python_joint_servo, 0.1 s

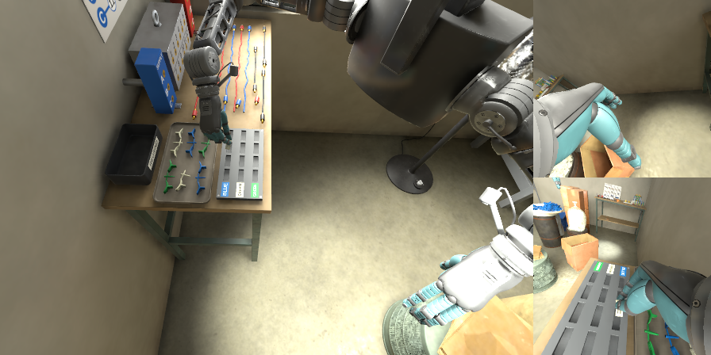R joints 87 68 -96 109 110 -46 -3, 492 -203 70, -25 27 -93, 76 65 -2, 0, tips 15 41 124, 16 54 126, 6 45 66, -10 42 58. L joints -10 70 32 132 69 -88 30, 423 394 187, 0 0 -100, -100 0 0, 96, tips 15 12 123, 21 -106 124, 4 -106 125, -13 -107 122. Torso joints 255. Camera 731 234 700, -35 -36 -87, -78 62 5
right.servo_j([1.523, 1.192, -1.677, 1.902, 1.913, -0.811, -0.052])
right.gripper.move(0.000)
right.move_thumb(0.015, 0.041, 0.124)
right.move_index(0.016, 0.054, 0.126)
right.move_middle(0.006, 0.045, 0.066)
right.move_ring(-0.010, 0.042, 0.058)
left.servo_j([-0.168, 1.224, 0.566, 2.309, 1.212, -1.529, 0.522])
left.gripper.move(0.096)
left.move_thumb(0.015, 0.012, 0.123)
left.move_index(0.021, -0.106, 0.124)
left.move_middle(0.004, -0.106, 0.125)
left.move_ring(-0.013, -0.107, 0.122)
torso.move(0.255)

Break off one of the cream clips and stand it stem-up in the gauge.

right.servo_j([1.502, 1.245, -1.673, 1.994, 1.912, -0.791, -0.013])
right.move_thumb(0.017, 0.051, 0.121)
right.move_index(0.018, 0.045, 0.123)
right.move_middle(0.006, 0.045, 0.063)
right.move_ring(-0.010, 0.043, 0.057)
left.servo_j([-0.167, 1.227, 0.564, 2.308, 1.211, -1.528, 0.523])
